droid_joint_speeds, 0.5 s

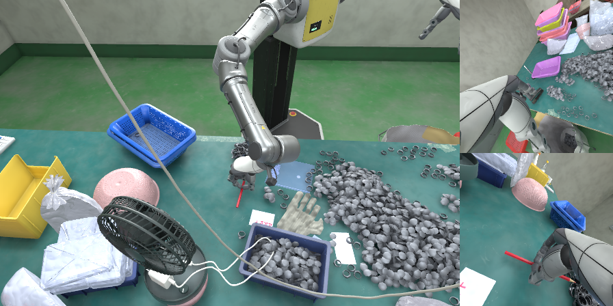R joints 44 84 -62 57 -105 98 -46, 437 -743 780, 0 0 -100, -87 -49 0, 0, tips 18 43 122, 19 60 123, 7 48 68, -11 46 61. L joints 107 30 -65 79 -107 93 -110, 621 -91 1122, 0 0 -100, -100 0 0, 104, tips 9 10 133, 25 -112 135, 6 -113 135, -11 -113 131. Torso joints 622. Camera 857 -1126 1559, -53 42 -73, 65 76 -3

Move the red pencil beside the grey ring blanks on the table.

[0.06, 0.06, 0.02, 0.34, 0.01, 0.12, 0.17, 1.00, 0.000, 0.003, -0.003, -0.001, -0.002, 0.000, 0.000, 0.000, 0.000, 0.000, 0.000, 0.000, 0.00, 0.00, 0.00, 0.00, 0.00, 0.00, 0.00, 0.00, 0.000, 0.000, 0.000, 0.000, 0.000, 0.000, 0.000, 0.000, 0.000, 0.000, 0.000, 0.000, 0.000]
